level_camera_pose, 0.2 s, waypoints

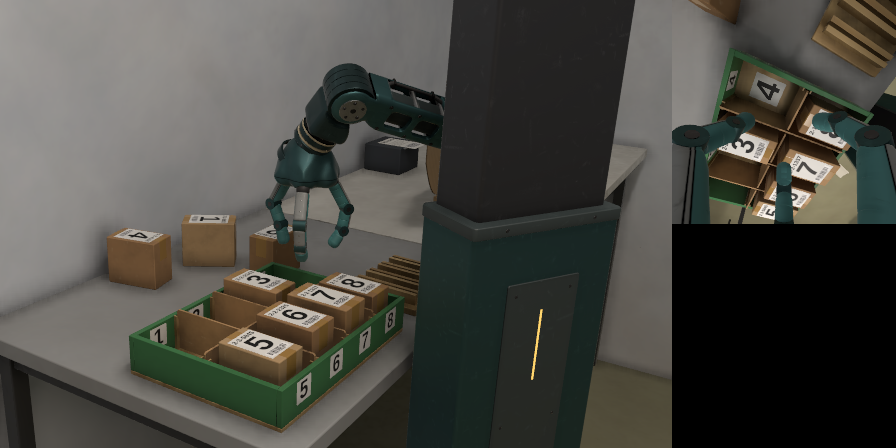R -30 398 1082, 1 100 -1, 80 -1 -60, 72, tips 0 -45 152, 38 22 152, -38 22 153. Base. Camera 1333, 1 32 95, 100 -4 0
R492599521501600499580499440072t500500500i500500500m500500500 B500500500

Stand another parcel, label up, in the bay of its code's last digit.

R490599532501600500554499416073t500499500i502501500m500501500
